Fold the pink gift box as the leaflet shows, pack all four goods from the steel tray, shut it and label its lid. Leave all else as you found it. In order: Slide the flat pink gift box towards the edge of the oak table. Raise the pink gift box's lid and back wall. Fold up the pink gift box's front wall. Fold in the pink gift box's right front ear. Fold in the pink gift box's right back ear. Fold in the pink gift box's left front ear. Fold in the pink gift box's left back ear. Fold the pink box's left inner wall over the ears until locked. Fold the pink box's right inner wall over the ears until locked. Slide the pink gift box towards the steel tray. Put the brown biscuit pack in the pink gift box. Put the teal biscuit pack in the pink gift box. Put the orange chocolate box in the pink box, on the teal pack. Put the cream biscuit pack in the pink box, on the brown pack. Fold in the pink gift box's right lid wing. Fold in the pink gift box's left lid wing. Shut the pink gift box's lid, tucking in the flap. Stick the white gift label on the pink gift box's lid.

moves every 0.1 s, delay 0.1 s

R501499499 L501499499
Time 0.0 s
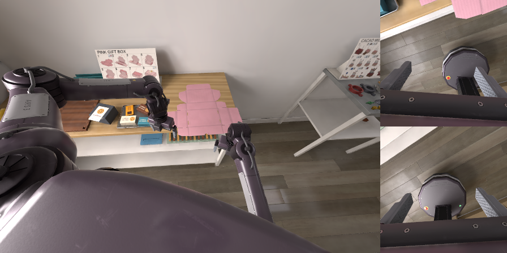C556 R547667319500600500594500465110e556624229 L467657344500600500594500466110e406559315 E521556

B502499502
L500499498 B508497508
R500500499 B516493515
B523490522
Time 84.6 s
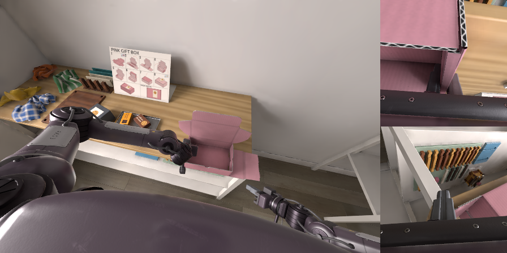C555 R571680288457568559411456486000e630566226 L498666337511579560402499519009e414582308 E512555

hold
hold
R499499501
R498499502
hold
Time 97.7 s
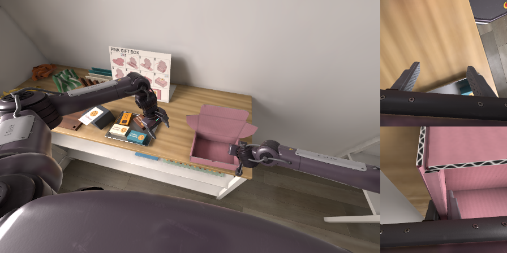C555 R562667333512581557402500520009e619573262 L462654348513599492434502425081e402566305 E512555

hold
B500501500
B503507499
B507519497
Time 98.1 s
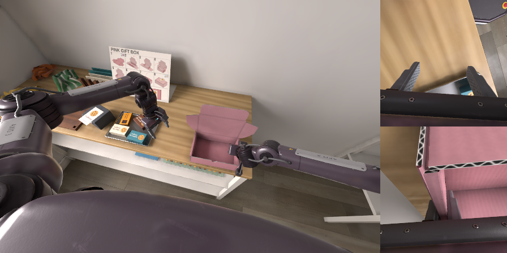C555 R562667333512581557402500520009e617573263 L461654349513599492434502425081e401566306 E512555

B512532496
B515542495
B518549494
B520553494
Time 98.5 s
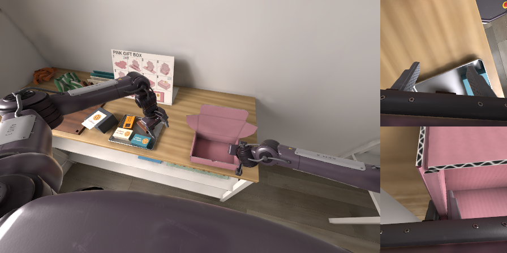C555 R561667334512581557402500520009e614574265 L461654349512599492434502425081e398566308 E512555

B520553494
B518548494
B515541494
B511531496
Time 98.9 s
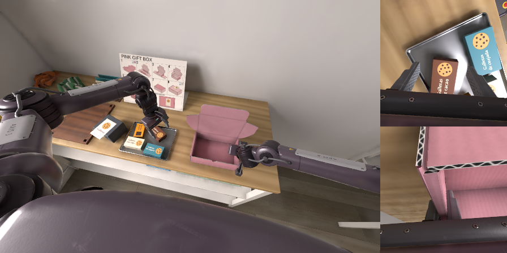C555 R563667333512581557402501520009e618573262 L462654348513599492434503425081e401566306 E512555

B507519497
hold
hold
hold
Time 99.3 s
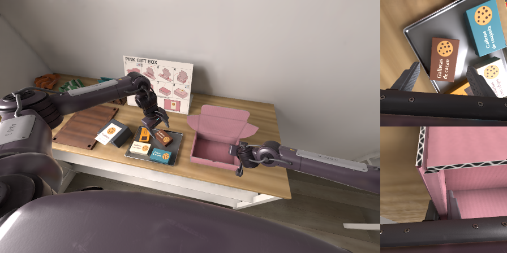C555 R563667333512581557402500520009e620573261 L463654348513599492434503425081e403566304 E512555

hold
hold
hold
hold
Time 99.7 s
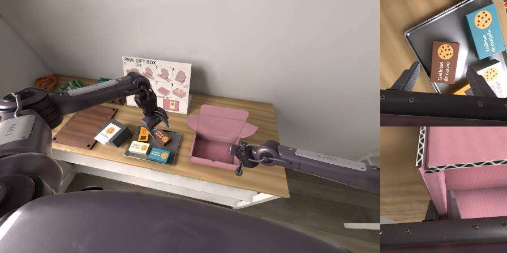C555 R562667333512581557402500520009e618573262 L462654349513599492434502425081e402566305 E512555

hold
hold
hold
R500499499 L500517499498501500500
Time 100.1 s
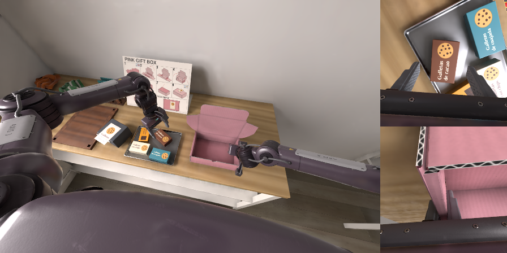C555 R562667333512581557402500520009e618573262 L462654348513599492434502425081e402566305 E512555

L499534499496501500500
L499535499
L500525499
L500513498
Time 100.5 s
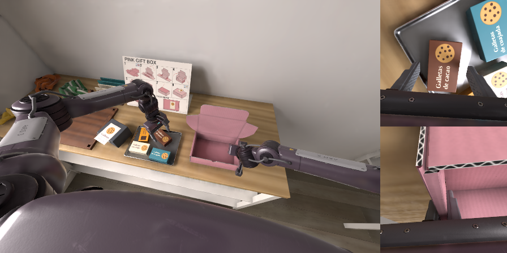C555 R562667333511581557402500520009e618573262 L461666348513598488433499426081e406571306 E512555

hold
hold
R500500499500500500519 L500499499500500500472
hold
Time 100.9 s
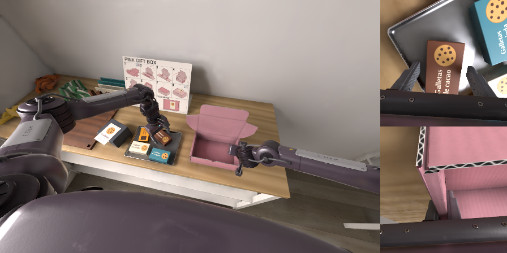C555 R562667333512581557402500520009e618573262 L461669348513599488433500426081e406572306 E512555

hold
hold
hold
hold
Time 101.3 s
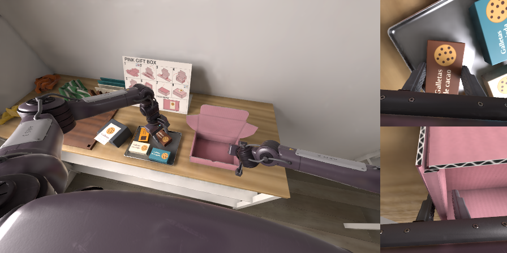C555 R562667333512581557402500520028e618573262 L461669348513598488433500426057e406572306 E512555

hold
L500499499500500500494
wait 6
R499486494500498504504 L501478498
R499473489499495509506 L502459498
R499467487498492513500 L505462495501494500500e493481501
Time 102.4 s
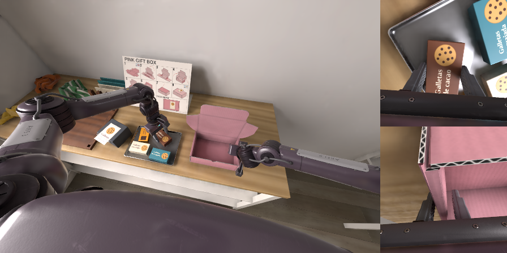C555 R562663331507582557402496517028e622570256 L462663348513598488433500426056e404569305 E512555

R498468486497491515508 L510476490500488500500e495486500
R498469488496491516500 L513487488500484500500e498495500
R499473490495493516500 L515493488500482500500
R504482493493500514500 L515496488500482500500
